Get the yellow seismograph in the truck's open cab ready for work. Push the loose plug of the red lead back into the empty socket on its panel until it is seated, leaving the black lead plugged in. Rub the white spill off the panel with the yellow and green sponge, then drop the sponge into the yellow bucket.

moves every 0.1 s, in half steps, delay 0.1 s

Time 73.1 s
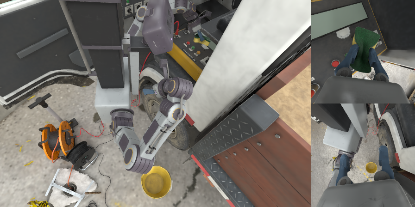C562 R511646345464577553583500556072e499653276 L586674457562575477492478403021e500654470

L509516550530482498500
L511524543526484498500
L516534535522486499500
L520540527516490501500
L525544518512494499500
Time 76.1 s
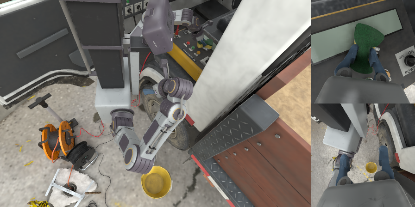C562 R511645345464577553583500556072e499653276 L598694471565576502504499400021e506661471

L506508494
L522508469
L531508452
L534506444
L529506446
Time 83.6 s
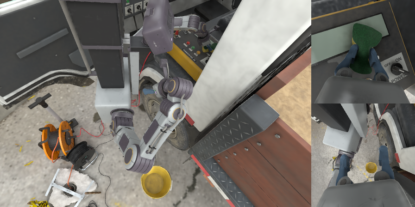C562 R511646346464577553583500556072e499653276 L608694458564577503505500400021e514660460

L461506555
L435506586
L417506606
L409508610
L414508598
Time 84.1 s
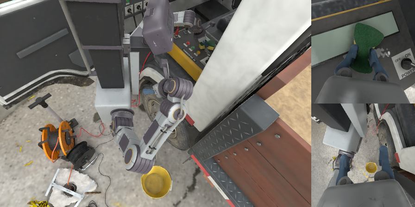C562 R511645345464577553583500556072e499653276 L600694469565576502504500400021e509660468

L429508579
L460508533
L495508484
L530508438
L552506406
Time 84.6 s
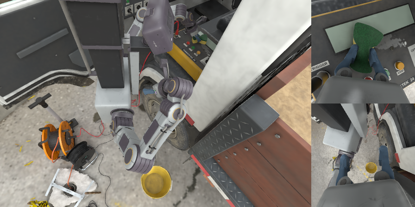C562 R511646346464577553583500556072e499653276 L591694478564576503504500400021e499662477

L567506383
L572506377
L567508385
L554508406
L521508451
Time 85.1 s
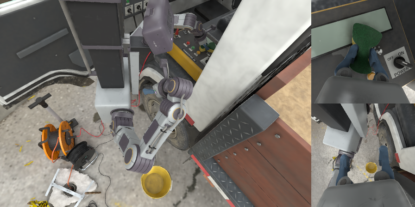C562 R511646346464577553583500556072e499653276 L603694459564577503505500400021e510659465

L488506499
L453506549
L431506583
L417506606
L415506614
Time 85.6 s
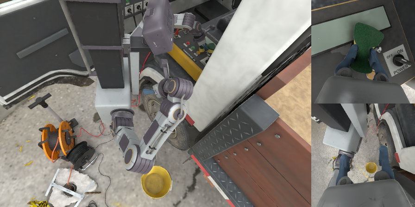C562 R511645345464577553583500556072e499653276 L599694462565576502504500400021e508659467

L423508605
L439508586
L475508544
L512508497
L549508453
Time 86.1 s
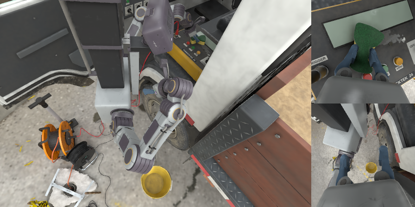C562 R511645345464577553583500556072e499653276 L588694478564576502504499400021e496662479

L575506423
L592506402
L595506394
L586508400
L573508417
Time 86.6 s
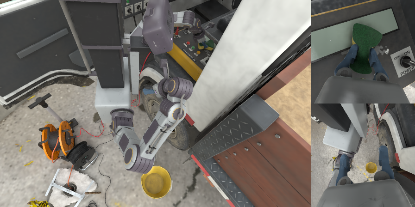C562 R511646346464577553583500556072e499653276 L602694464564577503505500400021e508659468

L539508457
L506506504
L473506546
L451506573
L432506597
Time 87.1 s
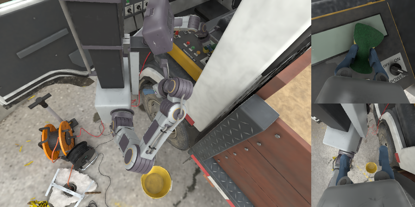C562 R511645345464577553583500556072e499653276 L607694460564576502504500400021e514660460

L421506605
L415506606
L416508600
L423508585
L436508570
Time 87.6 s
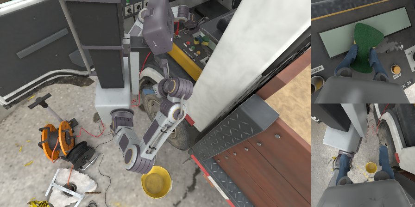C562 R511645345464577553583500556072e499653276 L592694479565576502504500400021e501661475

L455508547
hold
hold
hold
hold
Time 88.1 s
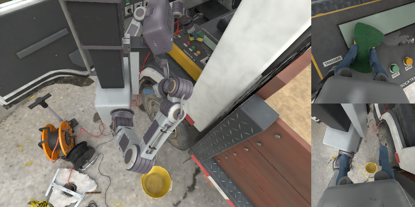C562 R511645345464577553583500556072e499653276 L586694486565576502504499400021e495663481

hold
hold
hold
L507506482
L521506459
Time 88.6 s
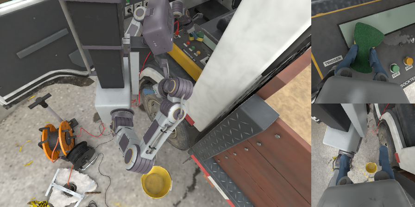C562 R511645345464577553583500556072e499653276 L586694486564576502504500400021e494663481

L539506427
L556506402
L571506381
L578506373
L580506371
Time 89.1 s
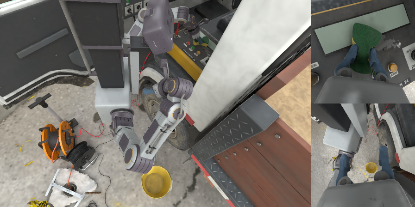C562 R511646346464577553583500556072e499653276 L594694472564577503505500400021e501660475

L576508375
L567508387
L554508408
L523506454
L490506503
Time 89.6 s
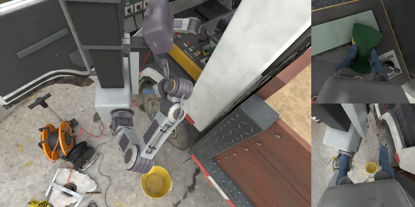C562 R511646346464577553583500556072e499653276 L607694451564577503505500400021e515658459

L459506549
L439506582
L423506607
L414506622
L414508626
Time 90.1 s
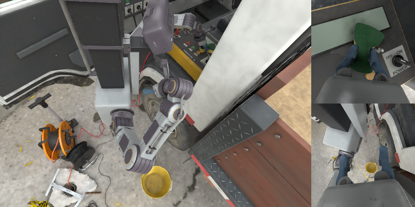C562 R511645345464577553583500556072e499653276 L599694462565576502504500400021e509659466

L420508621
L431508609
L447508588
L479508545
L514508501
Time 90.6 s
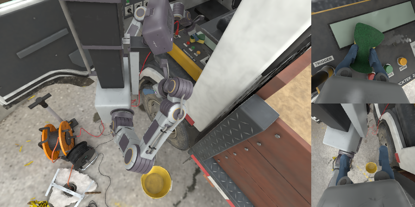C562 R511645345464577553583500556072e499653276 L587694482565576502504499400021e495662480

L547506457
L571506427
L588506400
L597506386
L595508382
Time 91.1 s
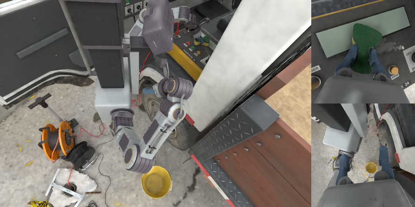C562 R511646346464577553583500556072e499653276 L596694473564577503505500400021e503660474

L591508384
L577508395
L561508414
L525506456
L490506503
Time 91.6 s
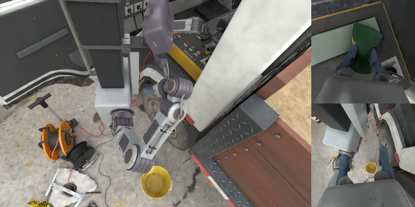C562 R511646346464577553583500556072e499653276 L611694454564577503505500400021e518660455

L455506545
L431506575
L410506598
L399506611
L397508613
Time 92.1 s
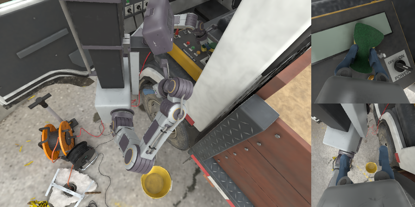C562 R511645345464577553583500556072e499653276 L602694464565576503504500400021e511659464

L401508607e415526586
L412508592
L426508571
L460508531
L495508486
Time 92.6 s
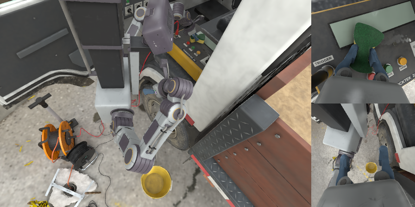C562 R511645345464577553583500556072e499653276 L586694482565576502504500400021e496663480

L530506444
L553506412
L573506389
L584506378
L588506378
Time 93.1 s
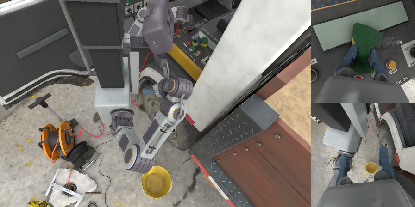C562 R511646346464577553583500556072e499653276 L593694471564577503505500400021e500661476

L589506382
L580508397
L567502416
L544478439
L521446459
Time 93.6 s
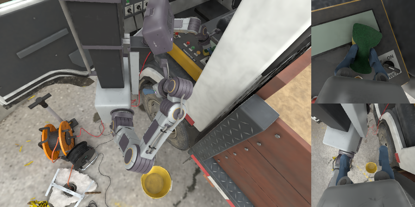C562 R511646346464577553583500556072e499653276 L608694451564577503505500400021e515659459

L500416466
L482396467
L473402462
L469418458
L476448467
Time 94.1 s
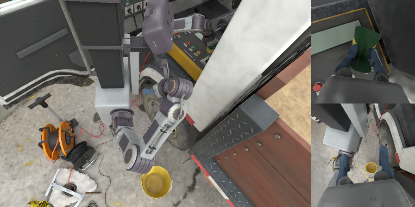C562 R511645345464577553583500556072e499653276 L607679444564577503504500400021e517654445

hold
hold
hold
hold
hold
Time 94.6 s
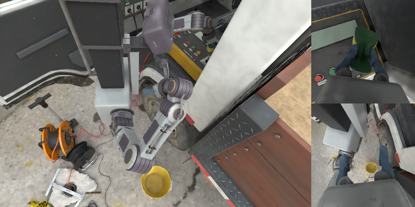C562 R511645345464577553583500556072e499653276 L604674441564577503504500400021e516652441

L499516512
L496530524
L494542532
L494546534
L494548530
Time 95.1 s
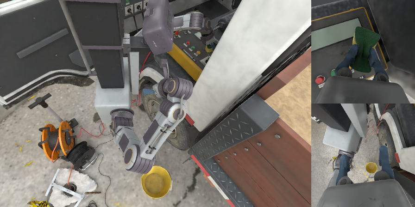C562 R511645345464577553583500556072e499653276 L604678444564577503504500400021e515652446

L496552526
L495554520
L497556516
L499556512
L499554512
